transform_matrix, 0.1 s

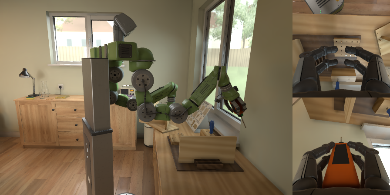R 589 -420 1102, 53 -19 -83, 34 94 1, 29, tips 19 -22 145, 18 23 144, -18 26 146, -18 -25 146. L 454 10 929, 3 -1 -100, 50 87 0, 15, tips 18 15 130, 18 -16 131, -18 -16 131, -18 16 130. Base. Camera -334 -966 1362, 49 85 -20, 87 -50 1
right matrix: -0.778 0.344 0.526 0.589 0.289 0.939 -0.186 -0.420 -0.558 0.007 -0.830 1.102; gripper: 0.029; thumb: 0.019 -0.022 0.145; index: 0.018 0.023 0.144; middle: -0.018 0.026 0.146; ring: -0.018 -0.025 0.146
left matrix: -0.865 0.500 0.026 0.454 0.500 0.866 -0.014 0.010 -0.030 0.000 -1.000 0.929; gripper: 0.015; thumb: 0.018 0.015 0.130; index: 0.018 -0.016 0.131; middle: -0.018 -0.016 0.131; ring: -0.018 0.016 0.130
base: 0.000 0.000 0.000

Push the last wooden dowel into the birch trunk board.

right matrix: -0.778 0.344 0.525 0.588 0.289 0.939 -0.186 -0.419 -0.558 0.007 -0.830 1.103; gripper: 0.014; thumb: 0.018 0.012 0.127; index: 0.020 -0.026 0.108; middle: -0.016 -0.024 0.118; ring: -0.016 0.025 0.115
left matrix: -0.876 0.481 0.033 0.459 0.481 0.876 -0.017 0.004 -0.037 0.001 -0.999 0.925; index: 0.018 -0.015 0.131
